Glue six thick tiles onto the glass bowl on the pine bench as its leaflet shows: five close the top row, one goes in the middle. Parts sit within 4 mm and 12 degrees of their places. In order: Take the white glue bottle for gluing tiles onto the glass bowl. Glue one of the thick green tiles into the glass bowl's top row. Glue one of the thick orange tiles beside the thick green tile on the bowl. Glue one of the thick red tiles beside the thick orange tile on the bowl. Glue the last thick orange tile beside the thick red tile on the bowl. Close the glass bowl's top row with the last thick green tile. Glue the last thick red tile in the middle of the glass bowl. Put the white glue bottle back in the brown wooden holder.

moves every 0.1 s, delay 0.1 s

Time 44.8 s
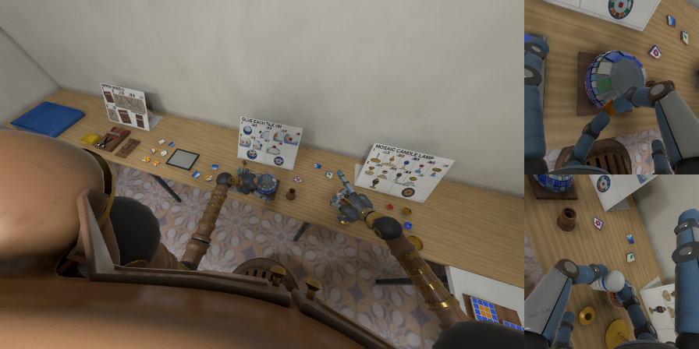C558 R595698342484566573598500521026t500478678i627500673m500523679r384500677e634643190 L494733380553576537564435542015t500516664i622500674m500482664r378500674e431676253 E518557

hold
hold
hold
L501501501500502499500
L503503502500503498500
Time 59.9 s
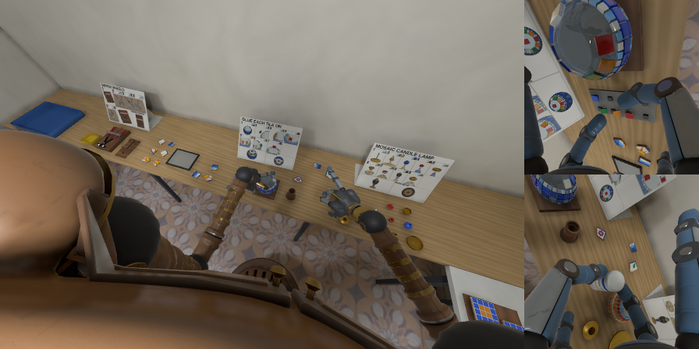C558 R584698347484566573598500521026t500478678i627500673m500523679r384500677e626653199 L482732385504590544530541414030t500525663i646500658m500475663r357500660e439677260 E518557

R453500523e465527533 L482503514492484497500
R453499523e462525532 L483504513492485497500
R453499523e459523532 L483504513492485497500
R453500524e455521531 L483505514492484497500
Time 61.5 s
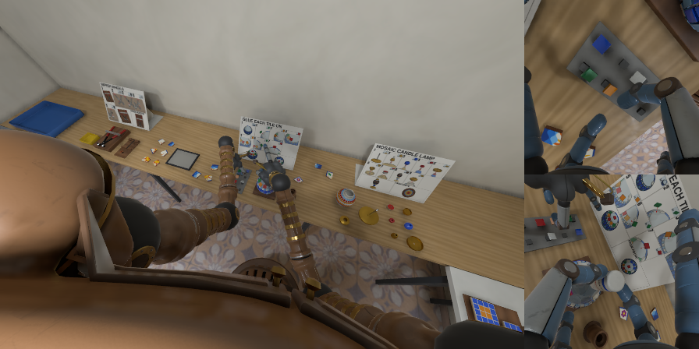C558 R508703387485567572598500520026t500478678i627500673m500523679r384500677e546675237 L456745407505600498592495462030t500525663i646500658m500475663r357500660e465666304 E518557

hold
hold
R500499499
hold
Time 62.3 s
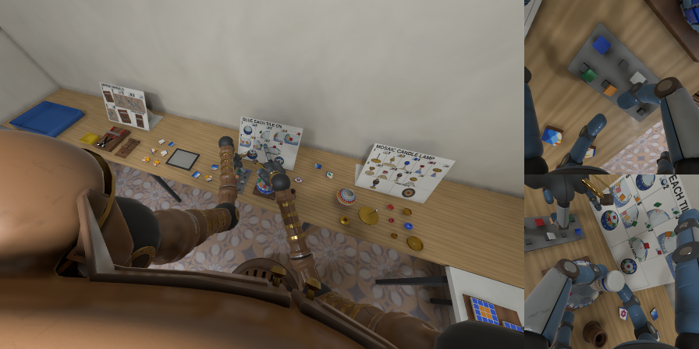C558 R508703388485567572598500520026t500478678i627500673m500523679r384500677e546675237 L456746407504600498592496462030t500525663i646500658m500475663r357500660e465666304 E518557

R501499498
hold
R500503497
R499509496501500500500
R499511496
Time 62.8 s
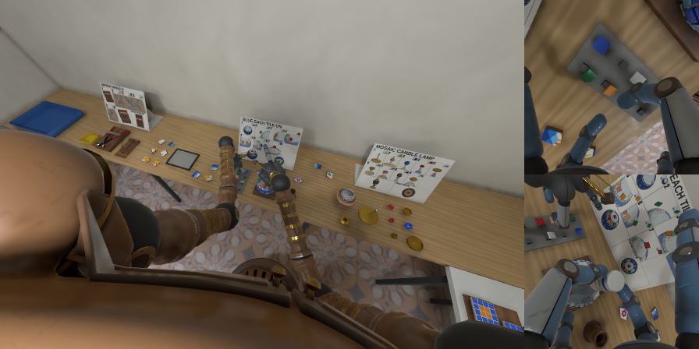C558 R508705387485567572598500520026t500478678i627500673m500523679r384500677e547675237 L455746407504600498592496462030t500525663i646500658m500475663r357500660e465666304 E518557

R499508497
R500504498
hold
R501498498
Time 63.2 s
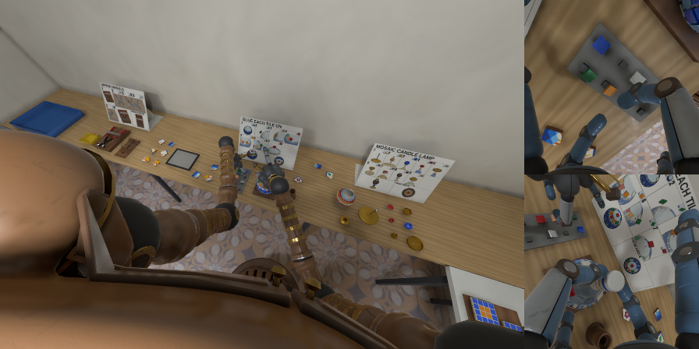C558 R508708387485567573598500520026t500478678i627500673m500523679r384500677e548675236 L455745407504600498592496462030t500525663i646500658m500475663r357500660e464666304 E518557

R501495498
R503493492
R507493480
R510501472 L501498499
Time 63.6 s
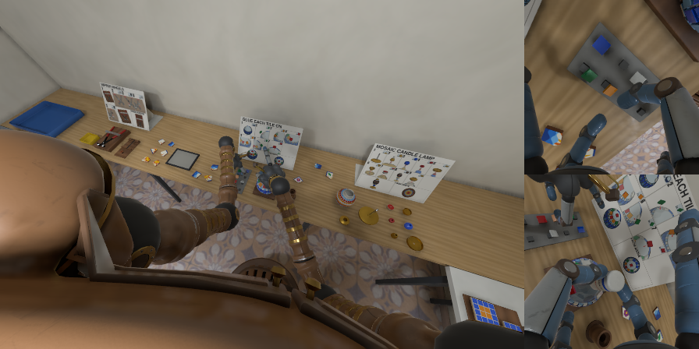C558 R509706384485567573598500520026t500478678i627500673m500523679r384500677e550676236 L456746407504600498592496462030t500525663i646500658m500475663r357500660e465666304 E518557

R509511473
R506515482
R502510494500499500500
R499505501
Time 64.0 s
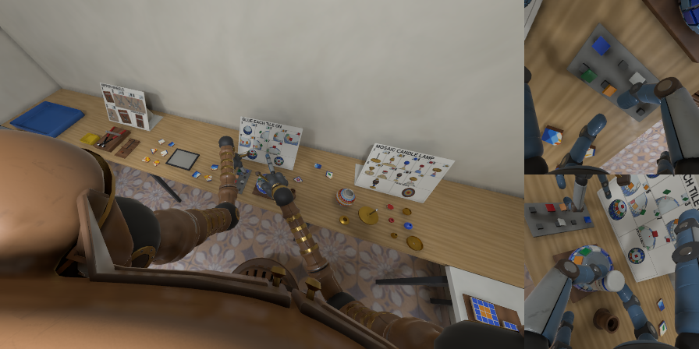C558 R511711376485567573598500520026t500478678i627500673m500523679r384500677e565677231 L455745407504600498592496462030t500525663i646500658m500475663r357500660e464666305 E518557

hold
R500498498
R502496495
R506495496
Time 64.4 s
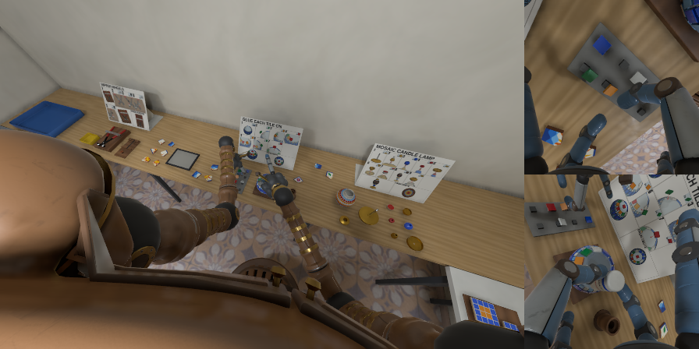C558 R511711376485567573598500521026t500478678i627500673m500523679r384500677e565677230 L456745407504600498592496462030t500525663i646500658m500475663r357500660e465666304 E518557

R512496501
R515497506
R513500510
R508502509
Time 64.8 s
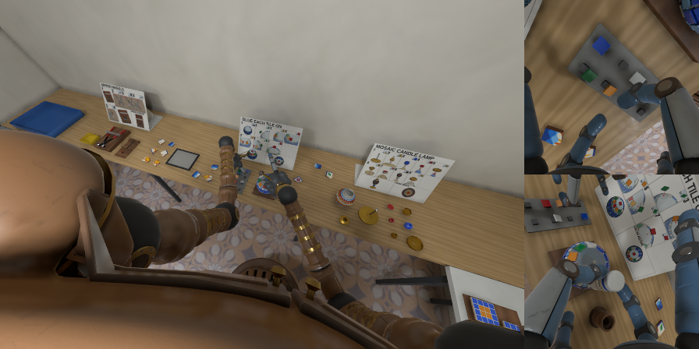C558 R516710378485567573598500521026t500478678i627500673m500523679r384500677e565677230 L455745407504600498592496462030t500525663i646500658m500475663r357500660e464666304 E518557

R502502505
R498501501
R499500499
R501499498
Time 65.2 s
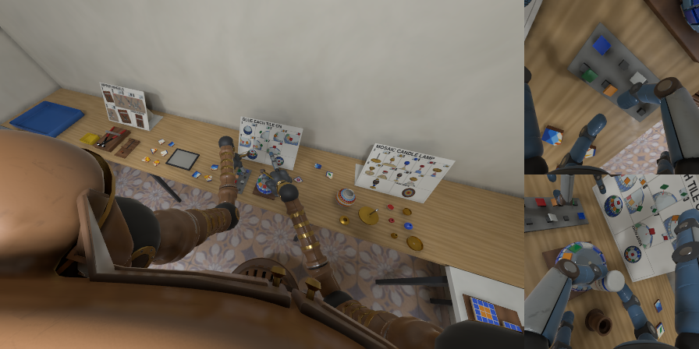C558 R516711380485567573598500521026t500478678i627500673m500523679r384500677e563677231 L455745407504600498592496462030t500525663i646500658m500475663r357500660e465666304 E518557

R503497497
R510493493
R519488488
R529487483
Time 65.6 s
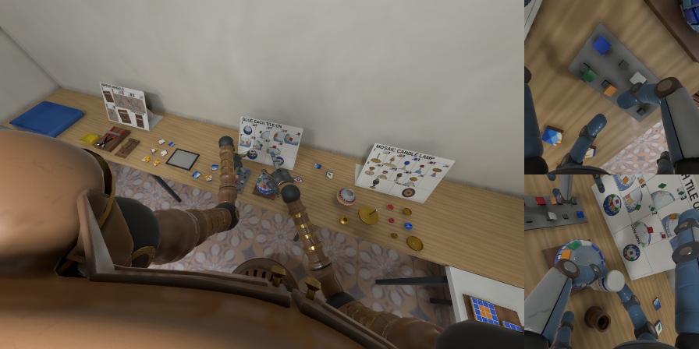C558 R519709378485567573598500521026t500478678i627500673m500523679r384500677e565677230 L456745407504600498592496462030t500525663i646500658m500475663r357500660e465666304 E518557

R537487479
R542489477
R543491476
R543492477e541490479
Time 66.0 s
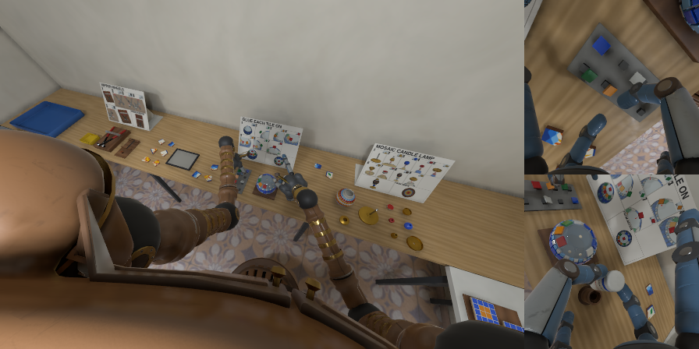C558 R535704370485567573598500521026t500478678i627500673m500523679r384500677e581675224 L455745407504600498592496462030t500525663i646500658m500475663r357500660e464666304 E518557

R543492477e540488479
R543493477e538487477
R543494477e536485476
R543494478e535483476
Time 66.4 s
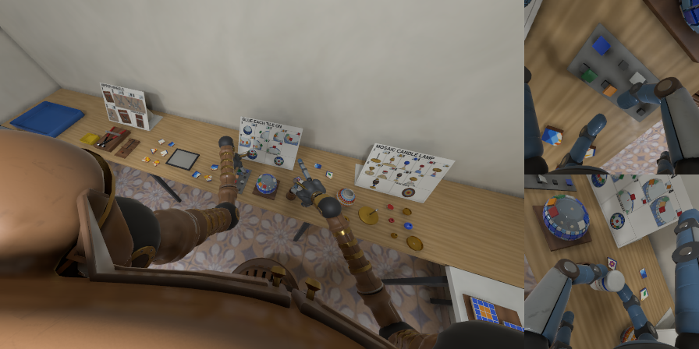C558 R552702361485567573598500521026t500478678i627500673m500523679r384500677e599670213 L455745407504600498592496462030t500525663i646500658m500475663r357500660e464666305 E518557

R543494478e534481476
R543495478e532479475
R543495478e531477475
R543495478e530476476
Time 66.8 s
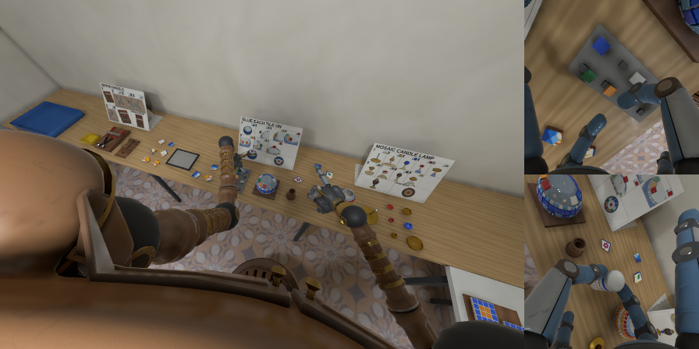C558 R573699351485567573598500521026t500478678i627500673m500523679r384500677e614662202 L455745407504600498592496462030t500525663i646500658m500475663r357500660e464666305 E518557

R543496479e529475477
R539496482e525475480
R533497485e521477485
R523498490e515484491
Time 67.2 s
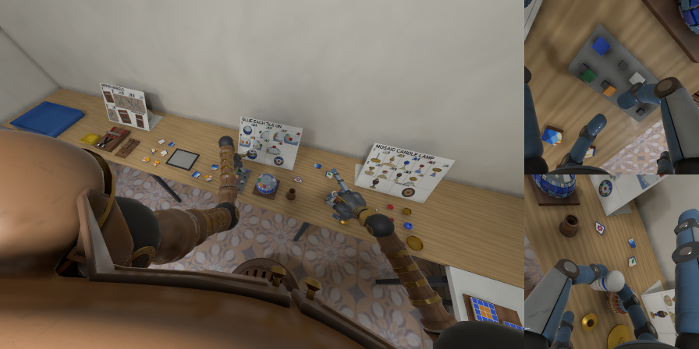C558 R589698343485567573598500521026t500478678i627500673m500523679r384500677e626650191 L455745407504600498592496462030t500525663i646500658m500475663r357500660e464666305 E518557

Re507494497
R501499499
hold
hold
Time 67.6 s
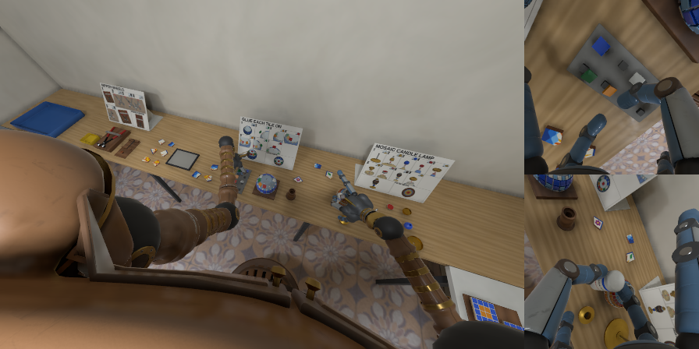C558 R595698341484567573598500521026t500478678i627500673m500523679r384500677e630646188 L455745407504600498592496462030t500525663i646500658m500475663r357500660e464666305 E518557

Rm499486493
hold
R497499499
hold
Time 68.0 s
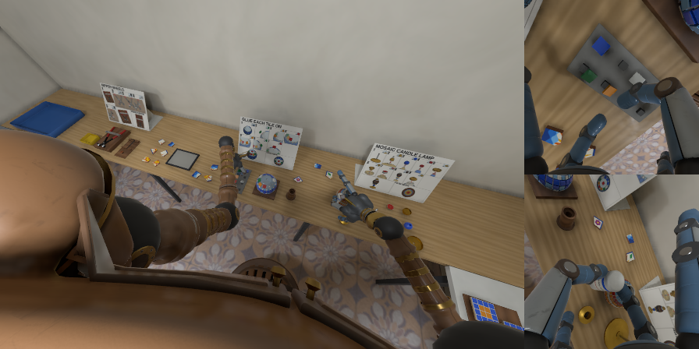C558 R595698341485567573598500521026t500478678i627500673m499523679r384500677e630646188 L455745407504600499592496462030t500525663i646500658m500475663r357500660e464666305 E518557

hold
hold
L500510499501499501500
L502519499502498503500
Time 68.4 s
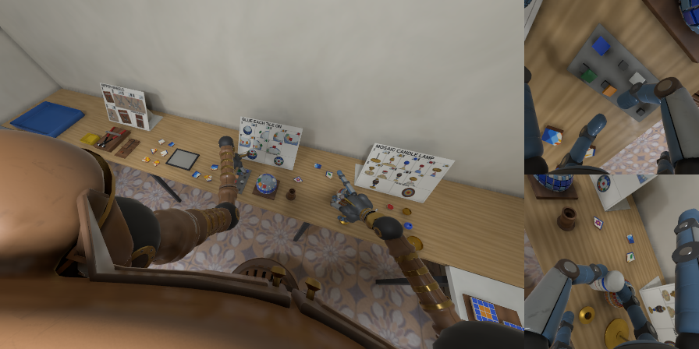C558 R595698341485567573598500521026t500478678i627500673m499523679r384500677e629646188 L455746407504600499592496462030t500525663i646500658m500475663r357500660e464666305 E518557

L502521499501498504500
L501518499501498503500
L500515499
L499513499
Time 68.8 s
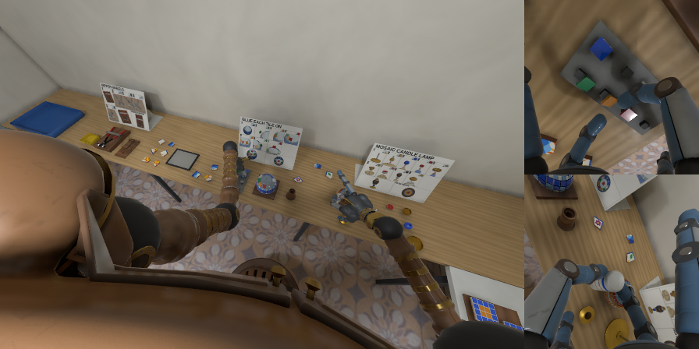C558 R595698341485567573598500521026t500478678i627500673m499523679r384500677e629646188 L456755407499600500594501465030t500525663i646500658m500475663r357500660e464666305 E518557

L499509499501500500500
L499506499
hold
hold
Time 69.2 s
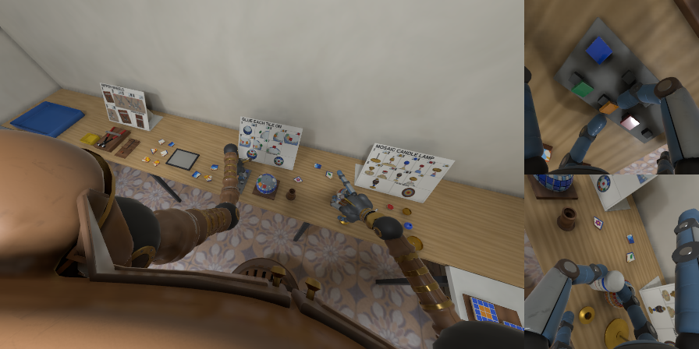C558 R595698341485567573598500521026t500478678i627500673m499523679r384500677e629646188 L456759407499600501594501465030t500525663i646500658m500475663r357500660e464666305 E518557

Rm501486493 Lt500497500m500503500r497500497
Lt500491500m500508500
Lt500494500m500506500
Lt500498498i497500502m500504498r498500498
Lt500497497i493500506m500506496r502500502
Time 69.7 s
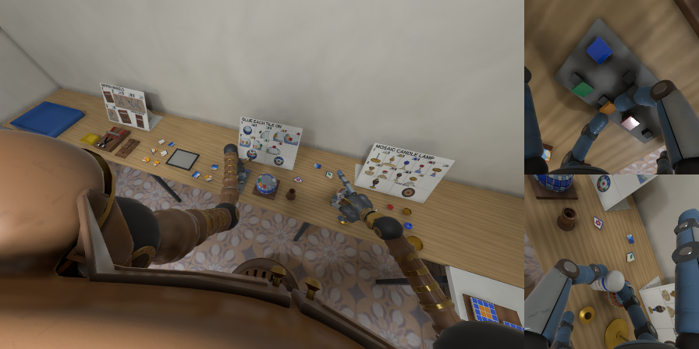C558 R595698341485567573598500521026t500478678i627500673m500523679r384500677e629646188 L456759407499600501594501465018t500518663i646500658m500481663r358500661e464666305 E518557

Lt500498499i492500506m500504498r504500503
Li492500506m500502500
L499497500i492500506
L499493500i494500504m500502499r503500502
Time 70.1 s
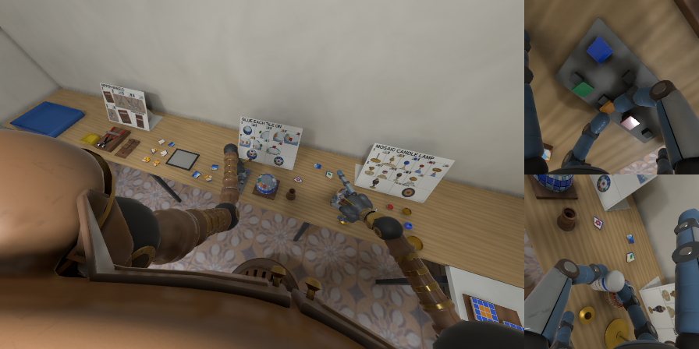C558 R595698341485567573598500521026t500478678i627500673m500523679r384500677e629646188 L456758407499600501594501465016t500518662i638500664m500482662r362500665e464666305 E518557

L499487499t500498499i496500503m500503498r504500503
L500481498e505500498
R499499498 L504471495500502502500r504500502
L509463490501504506500i499500501
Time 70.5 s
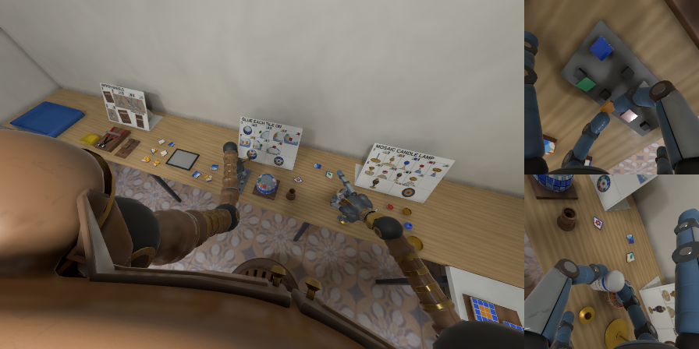C558 R595698341485567573598500521026t500478678i627500673m500523679r384500677e630646188 L456753407499600501594501465016t500517663i632500668m500482662r366500667e465667303 E518557

L517462482502507510500t500497498i498500501m500504497r503500502
L526465476502510513500i496500502r504500503
L531470472502511515500i495500503m500505497r506500504
L533475470502511515500i494500503r506500504
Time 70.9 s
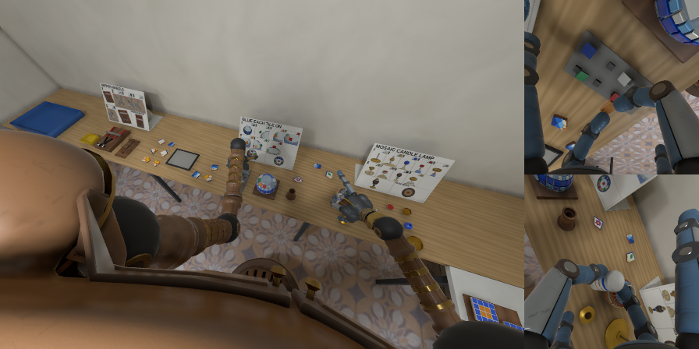C558 R595698341485567573598500521026t500478678i627500673m500523679r384500677e630646188 L461739402488599505590512458015t500517663i630500669m500482662r369500669e465671293 E518557

L534479469501511515500i494500503r505500503
L536482468501511515500r504500502
L538485468502511515500
L538487468502511515500
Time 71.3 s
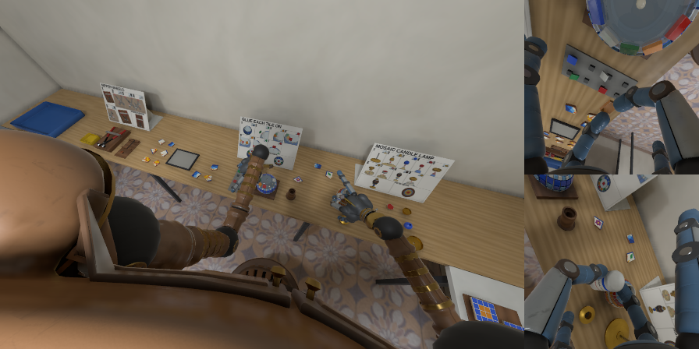C558 R595698341485567573598500521026t500478678i627500673m500523679r384500677e629646188 L478727388466593513574535443015t500517663i623500673m500482662r376500673e464674282 E518557

L539491468502511515500i498500501r502500501
L541494469502511515500
L542499471502511515500
L541505476503511515500
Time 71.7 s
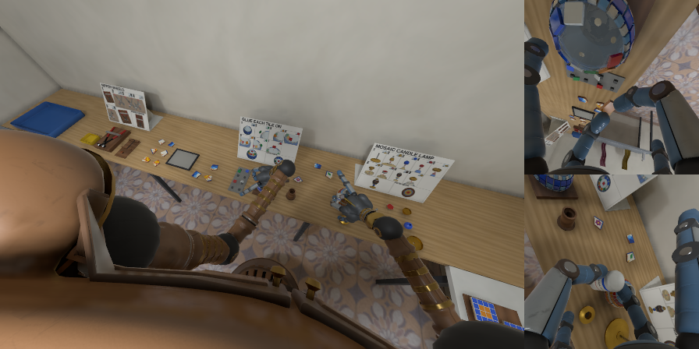C558 R595698341485567573598500521026t500478678i627500673m500523679r384500677e629646188 L495722375449582524553553434015t500517663i621500674m500482662r378500674e465674277 E518557

L535517488503511514500
L526527502502510513500
L512527512501507509500
R498499500 L500520515500504504500
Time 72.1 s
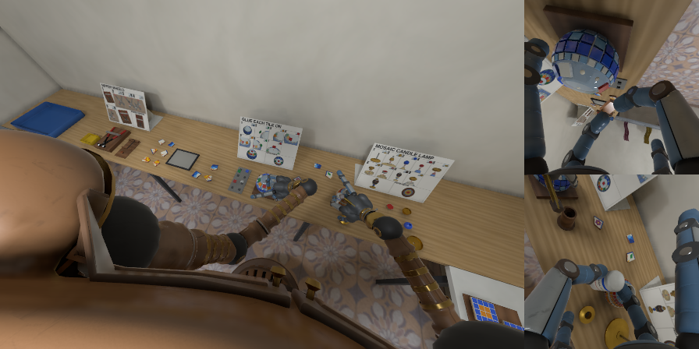C558 R595698341485567573598500521026t500478678i627500673m500523679r384500677e629647189 L510729370437568537529565430015t500517663i621500674m500482662r379500675e474672278 E518557

L496511509500502501500
hold
L498499499
hold
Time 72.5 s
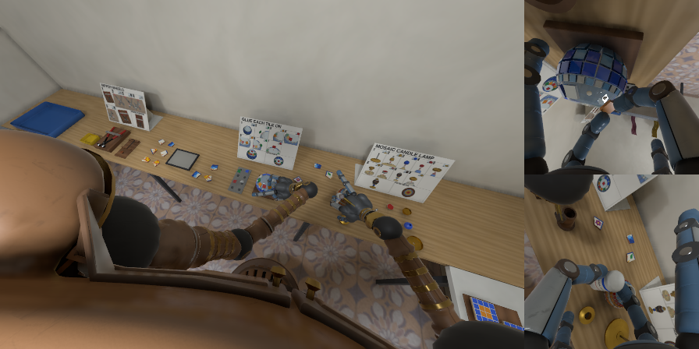C558 R595698341485567573598500521026t500478678i627500673m500523679r384500677e629647188 L510734374435565540523567429015t500517663i621500674m500482662r379500675e477671280 E518557

hold
hold
hold
L498500500
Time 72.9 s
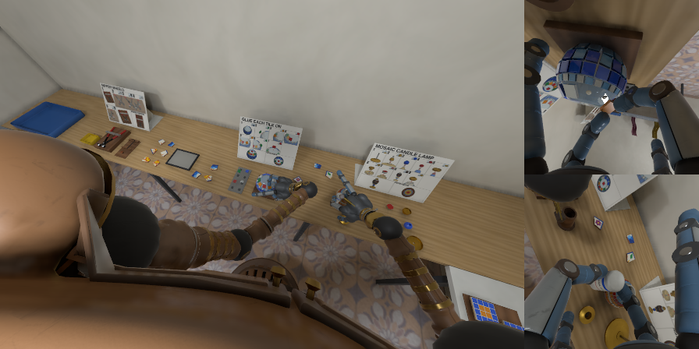C558 R595698341485567573598500521026t500478678i627500673m500523679r384500677e629647189 L510734374435565540523566429015t500517663i621500674m500482662r379500675e476671280 E518557

hold
hold
hold
L498501502501502499500
L497502504502504497500
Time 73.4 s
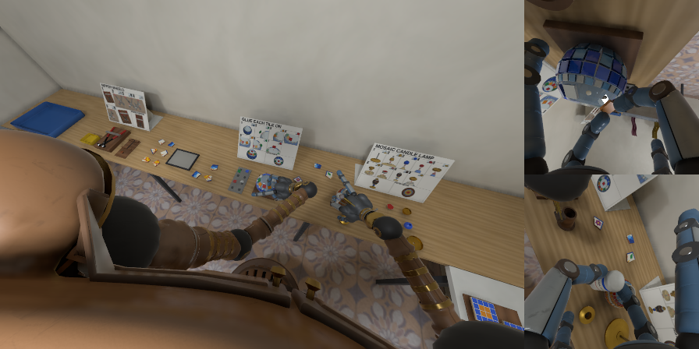C558 R595698341485567573598500521026t500478678i627500673m500523679r384500677e629647189 L510734375435565540523566429015t500517663i621500674m500482662r379500675e476671280 E518557

L497503503502504497500
L497503502502503498500
L497503503
L498503503
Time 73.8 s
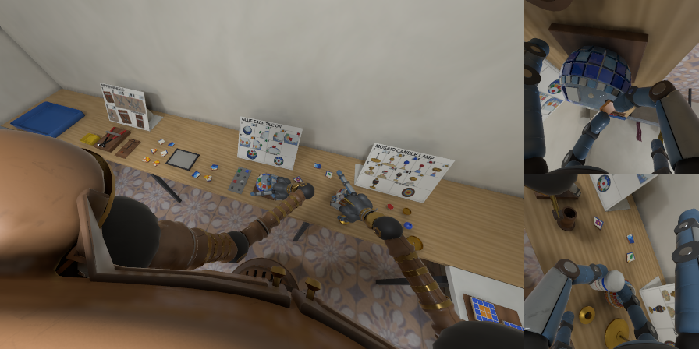C558 R595698341485567573598500521026t500478678i627500673m500523679r384500677e629647189 L510736376439566544522567429015t500517663i621500674m500482662r379500675e473672278 E518557

L498502502
L498500501500500499500m500503498
Lt500499499m500501499
Lt500501500m500499500
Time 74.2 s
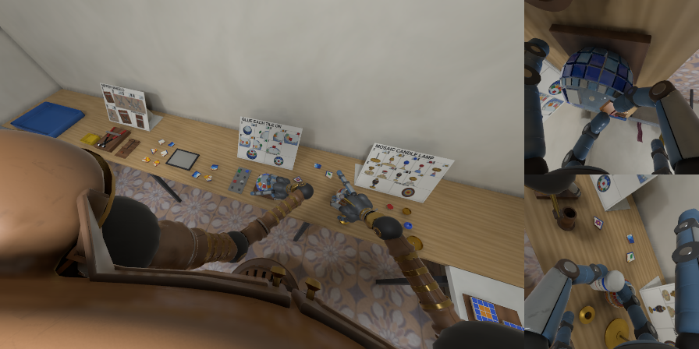C558 R595698341485567573598500521026t500478678i627500673m500523679r384500677e629647189 L509737377440566545522567430015t500517662i621500674m500482662r379500675e473672279 E518557

Lt500502500
Lm500498500
hold
Lm500499500
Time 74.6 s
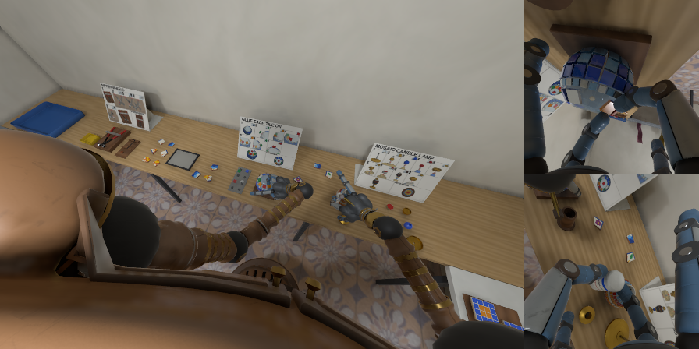C558 R595698341485567573598500521026t500478678i627500673m500523679r384500677e629647189 L509737378440567545522567429017t500518662i621500674m500482662r379500675e473672279 E518557

Lt500502502
hold
hold
Lt500502502
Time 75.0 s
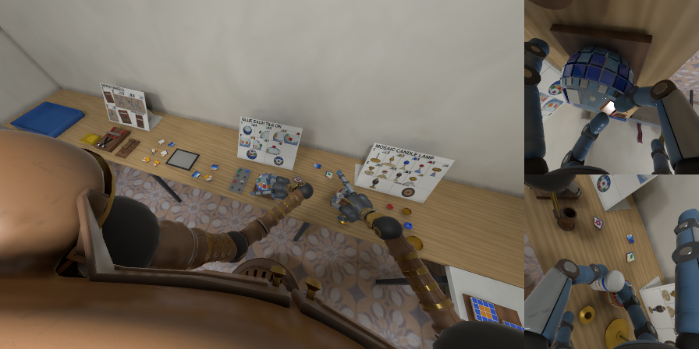C558 R595698341485567573598500521026t500478678i627500673m500523679r384500677e629647189 L509737378440567545522567429018t500518662i621500674m500480662r379500675e473672279 E518557

Lt500503502
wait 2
L499500498t500508502i506500497m500495500r494500497
L499499497t500510503i515500491r485500491
L500497496t500509502i519500488r484500490
L501494494i516500489m500498501r485500489
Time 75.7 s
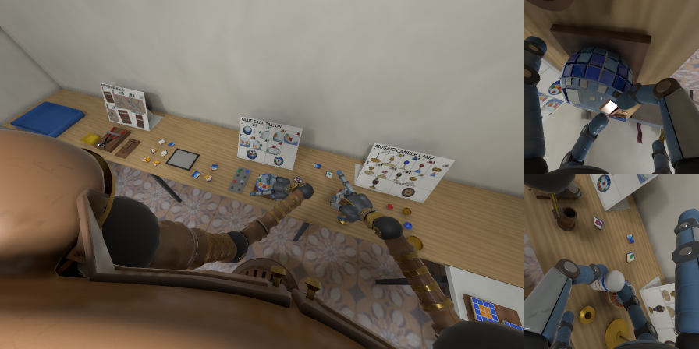C558 R595698341485567573598500521026t500478678i627500673m500523679r384500677e629647189 L509736377440567545522567430028t500525663i627500671m500477662r373500672e473672279 E518557

L502491490t500498499i510500493r489500491
L501487489t500496499i506500495r492500493
L490483498498499496500t500496499i503500497r495500496
L477480511496498491500t500498499i501500499
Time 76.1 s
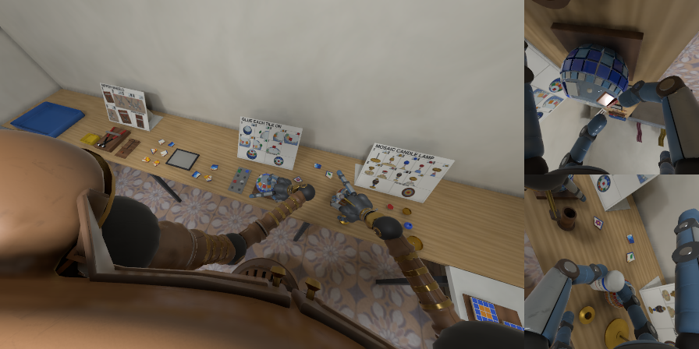C558 R595698341485567573598500521026t500478678i627500673m500523679r384500677e629647188 L510733373440567545522567430032t500527664i645500659m500475663r357500660e471673277 E518557

L467484523494497488500r499500499
L462490530494496487500i503500497
L461494532494497487500i504500496
L461497532494497487500i504500496
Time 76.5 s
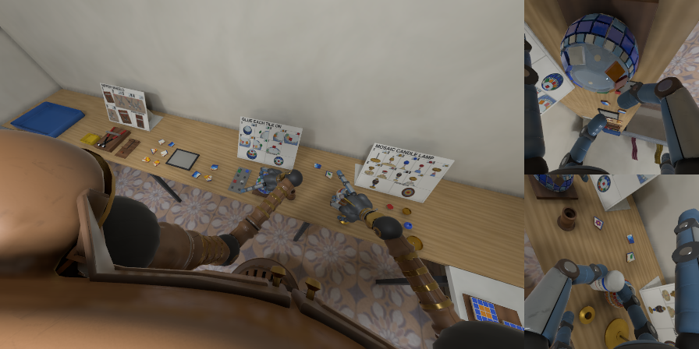C558 R595698341485567573598500521026t500478678i627500673m500523679r384500677e629647189 L500727380449577538533559426030t500525663i643500661m500475663r355500658e465674277 E518557

L462499532495497486500
L462501532495497486500
L462504532495497487500
L462507532495497487500e507493523
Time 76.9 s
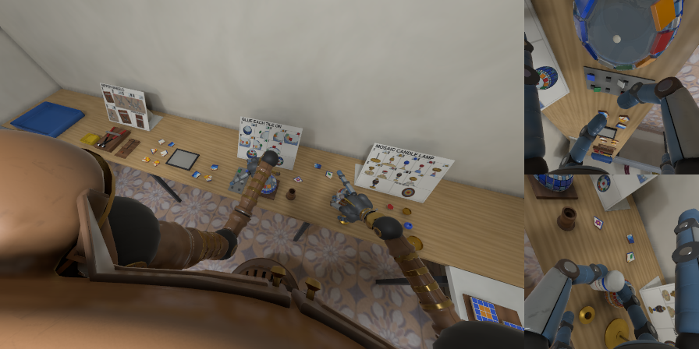C558 R595698341485567573598500521026t500478678i627500673m500523679r384500677e629646188 L484727394465589529547543423030t500525663i642500661m500475663r355500658e463674282 E518557

L462510531495497486500
L464514530495497486500
L466521528495497487500
L471526524495498488500
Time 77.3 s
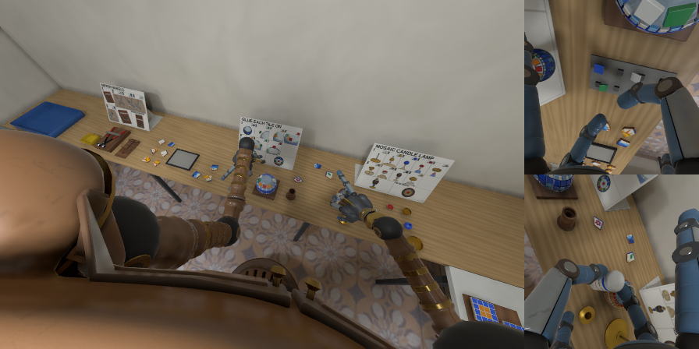C558 R595698341485567573598500521026t500478678i627500673m500523679r384500677e629646188 L467732410485597518559523423030t500525663i642500661m500475663r354500658e465670294 E518557

L480528516497498491500
L489526508499499494500
L495516502
L499505499
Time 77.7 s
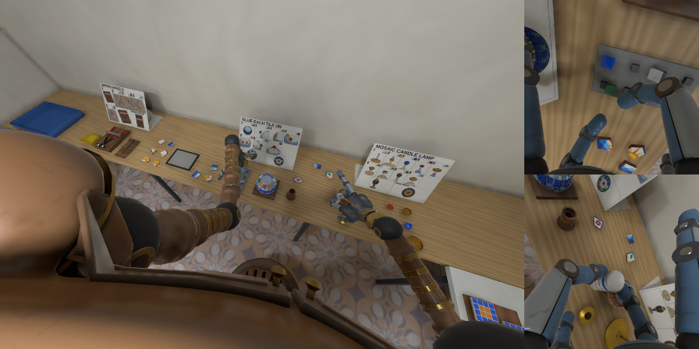C558 R595698341485567573598500521026t500478678i627500673m500523679r384500677e629646188 L459743417498599511564510424030t500525663i642500661m500475663r354500658e465666305 E518557

L500500498
hold
hold
hold
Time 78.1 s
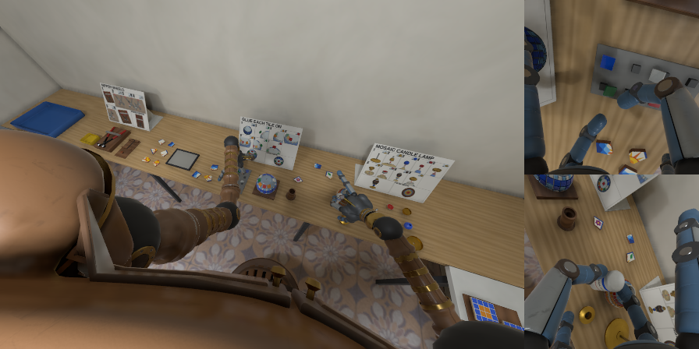C558 R595698341485567573598500521026t500478678i627500673m500523679r384500677e629646188 L459746418499599512564510423030t500525663i642500661m500475663r354500658e465666305 E518557

L500509501500498501500
L501519502501496503500
L501520502502496503500
L500518501501497502500
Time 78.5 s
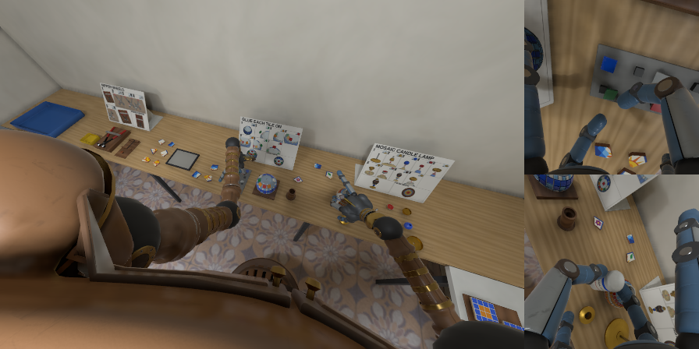C558 R595698341485567573598500521026t500478678i627500673m500523679r384500677e629646188 L459750418497599512566511425030t500525663i642500661m500475663r354500658e465665306 E518557

L499515501
L498512501501500501500
L498508500
L499505500
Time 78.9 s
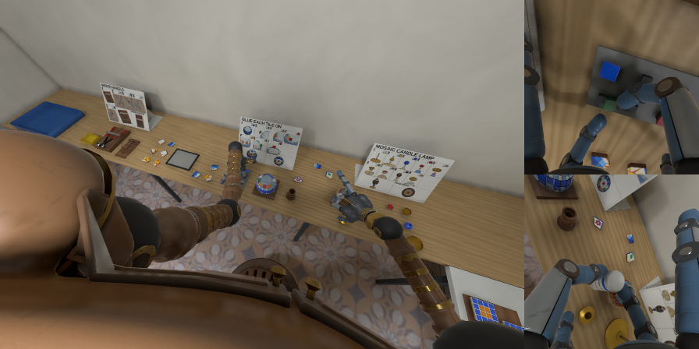C558 R595698341485567573598500521026t500478678i627500673m500523679r384500677e629646188 L459757419495599513567513427030t500525663i642500661m500475663r354500658e465665308 E518557

hold
hold
hold
Lt500498501i504500497m500503500
L499502499t500492501m500509500
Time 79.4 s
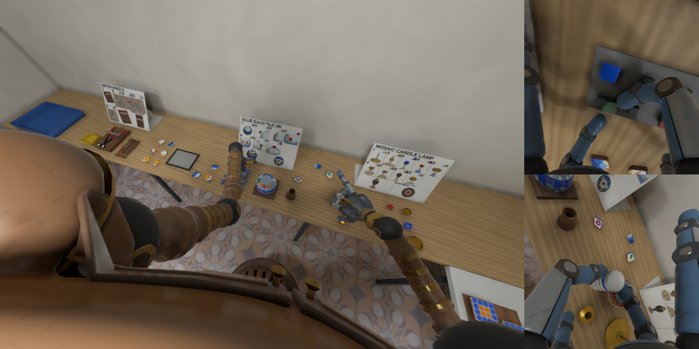C558 R595698341485567573598500521026t500478678i627500673m500523679r384500677e629646188 L459758420495599513567513427030t500525662i642500661m500475663r354500658e465664309 E518557

Lt500489501m500511500
Lt500498499i500500499m500504498r501500501
Lt500497497i494500505m500505496r506500505
Li492500506m500505495r508500506
